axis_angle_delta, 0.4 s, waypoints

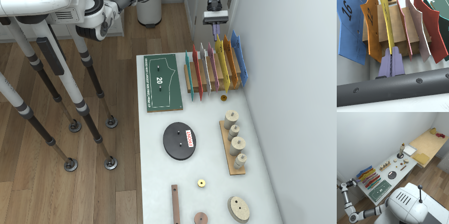R 778 33 134, 0 -85 -53, -100 0 0, 1. Base. Camera 463 -881 1010, 5 52 -85, 100 -9 1

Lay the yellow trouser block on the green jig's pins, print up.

position: -0.2 0.6 6.6; rotation: 0.00 -0.54 -0.84 0.3; gripper: 0.0
base: -0.1 -0.1 0.0
